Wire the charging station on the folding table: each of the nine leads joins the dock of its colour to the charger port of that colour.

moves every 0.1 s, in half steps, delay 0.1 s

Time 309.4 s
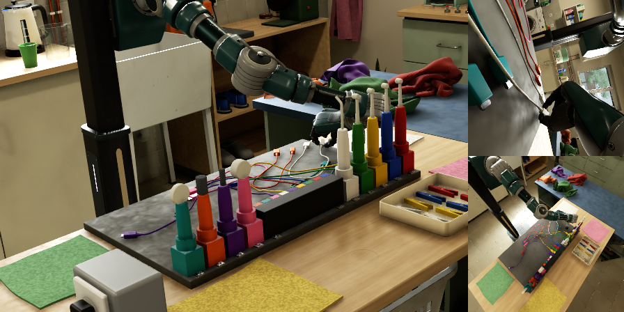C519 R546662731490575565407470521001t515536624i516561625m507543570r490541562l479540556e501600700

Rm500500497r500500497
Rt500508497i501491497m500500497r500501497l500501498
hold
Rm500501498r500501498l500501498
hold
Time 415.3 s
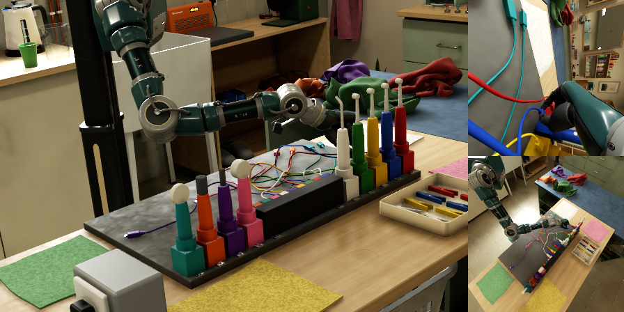C519 R562656689550577460564498576000t514536624i518558626m507544563r490543556l478542551e443620680

R505494512498538500500
R506494510498532500500
R504494508498526500500
R502496506498518500500
R500496504498510500500
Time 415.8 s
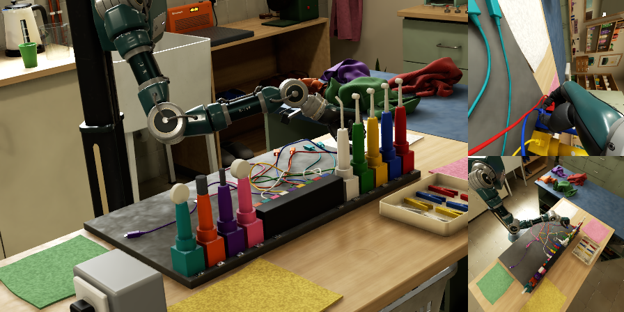C519 R563656691537577447583499556000t514536624i518558626m507544563r490543556l478542551e446628693

hold
hold
R498500502500500500500
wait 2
R504498500500506500500
R508500494498512498500t504523491i503476489
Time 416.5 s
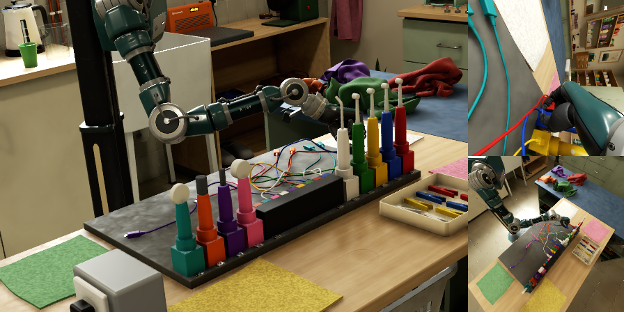C519 R563656691535577446584499553000t514536624i518558626m507544563r490543556l478542551e446628696

R514500491498516498500
R515500489498516498500
R515498487498512498500
R513500487498508498500
R508498490
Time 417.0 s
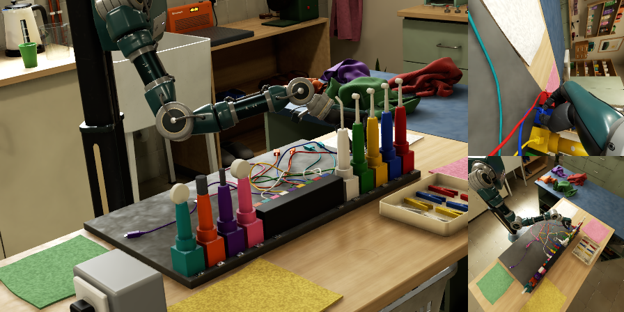C519 R567656687529576441590499543000t514536624i516558626m507544563r490543556l478542551e450629700

hold
hold
hold
R500498500t503525490i505474488
R502500498t503526489i505473487
R504500496
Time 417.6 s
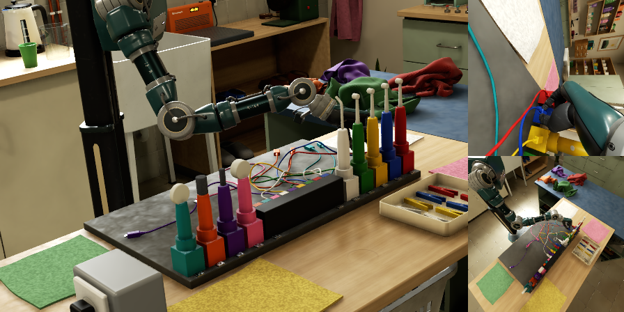C519 R568656686529575441591498542000t513536624i516558626m507544563r490543556l478542551e451628700

R504500496
R502498498
R500498498
R500496500
R502498500
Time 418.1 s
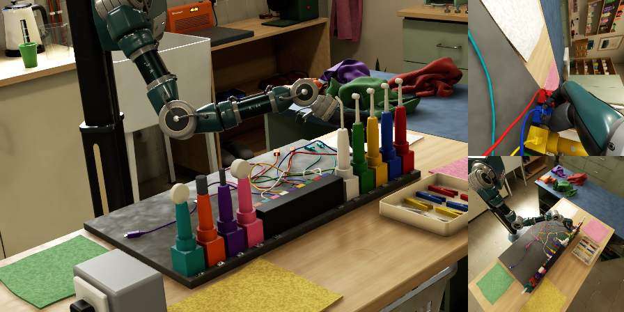C519 R569656685529575441591498542000t511536623i517557626m507544563r490543556l478542551e452628700

hold
R502500498
R502498496
R502498494
hold
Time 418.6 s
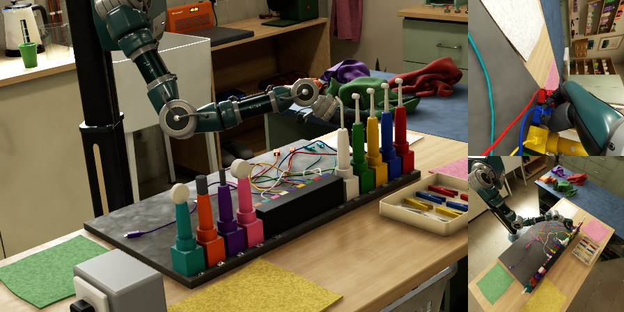C519 R569656685529575441591498542000t512536624i517557626m507544563r490543556l478542551e453627700

R502498496t506526489
hold
hold
hold
R500500496498492500500t506530486i505470484
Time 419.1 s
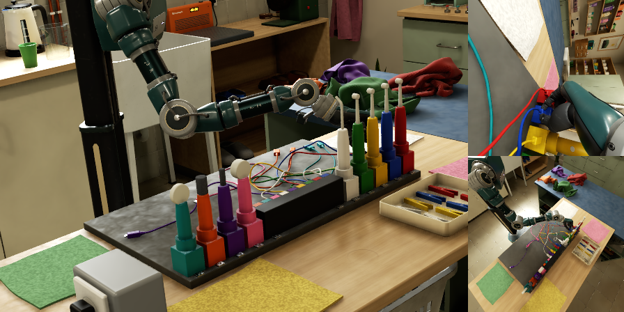C519 R569656684529575441591498542000t513536624i517557626m507544563r490543556l478542551e453627700

R500500494498484500500t506531486i505469484
R500498492500482500500i505469483
R502498490500484498500
R502498490500488498500
R504500490
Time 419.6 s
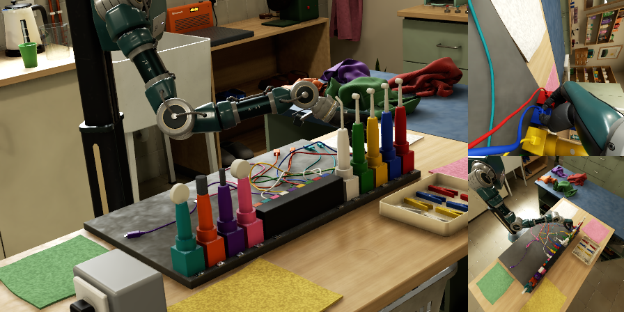C519 R569656684535575444586498552000t514536624i517557625m507544563r490543556l478542551e452626695

R504500490500496500500
R504502490
hold
Rt501531485i505470484
hold
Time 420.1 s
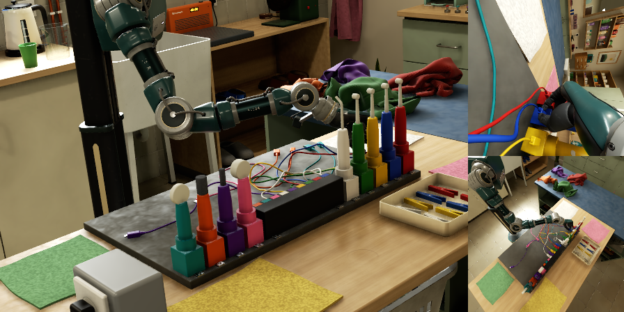C519 R570656684537576446583498555000t516535624i517557625m507544563r490543556l478542551e451625692

hold
R504498490
R507496488
R509496486t500530486
R509498484
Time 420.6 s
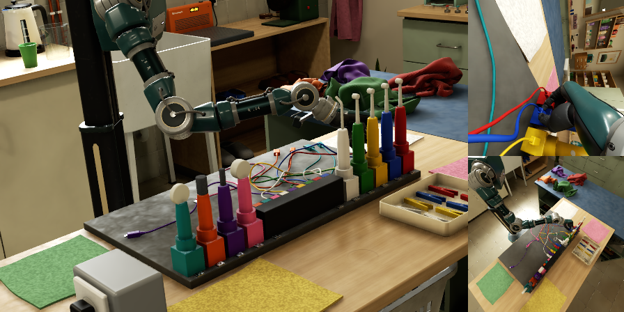C519 R570656683537576446583498555000t516536624i517557625m507544563r490543556l478542551e452624692

hold
hold
hold
R500498496
R498498500t503523491i503477490
Rt501508498i501492497
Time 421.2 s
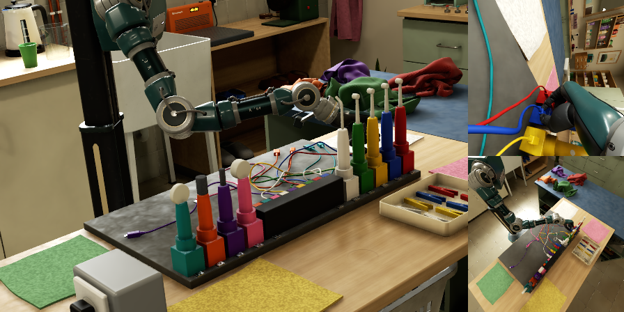C519 R570656683537575446583498555000t512536623i517557625m507544563r490543556l478542551e452624692

R500498500t500499500i500501500
Rt500499500
Rt500498500i500501500
Rt500498500i499502500
Rt501495500i499505500m500500502r500499501l500499501
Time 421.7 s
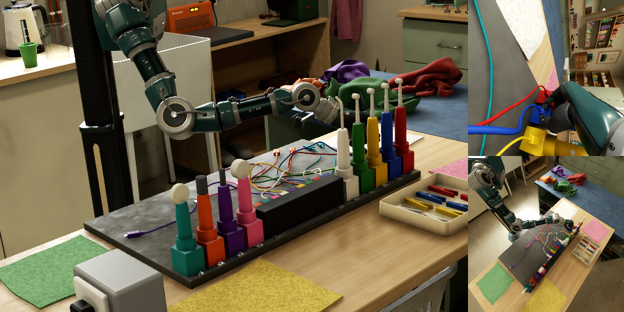C519 R571656682537575446584498555003t511534624i517559626m507544563r490543556l478542551e452624692

Rt502496500i498505499m500498504r500499502
Rt503497500m500499507r500498506l501498505
Ri499501500m500500504r500499504l500499503
Rm500500503l501499506
Rm500500502r500498503
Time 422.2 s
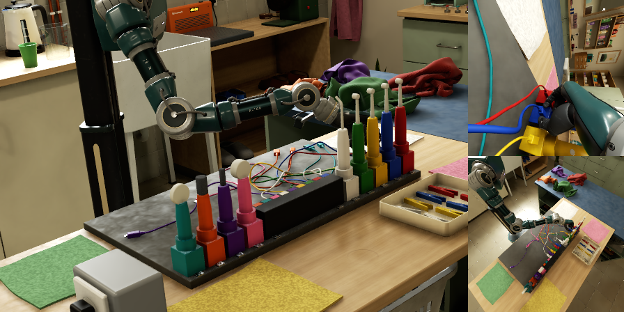C519 R571656682537575446584498555010t514529624i515565625m507543569r490541561l478540555e452624692

Rr500498503l501499504
Rm500500502r500499503l500500502
Rm500500502r500500502l500500501
Rm499500502
R494486508m499500502r500501501
R485466515r500501501e494504504
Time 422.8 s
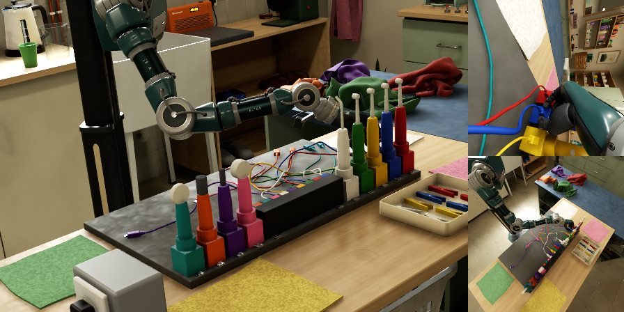C519 R571656682537575446584498555009t514529624i515564625m507543572r490539565l479539559e452624692

R465452512504500504500i500501500m500501502
R438456497512500509500m500501501
R413470474521500515500
R396488457527498519500
R390496451529496521500
